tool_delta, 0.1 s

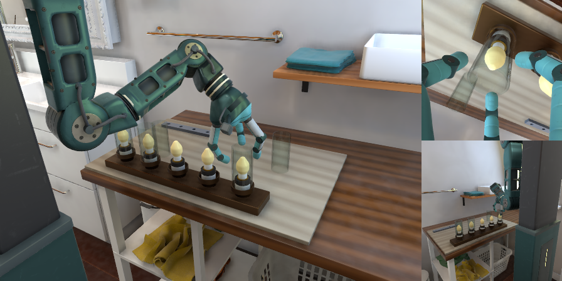R 57 364 683, 22 97 12, -78 10 61, 65, tips 0 -41 152, 35 20 152, -35 20 153. Base. Camera 528, -2 44 90, 100 4 0

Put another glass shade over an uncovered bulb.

R495498482500500500501t500500500i500500500m500500500 B500500500
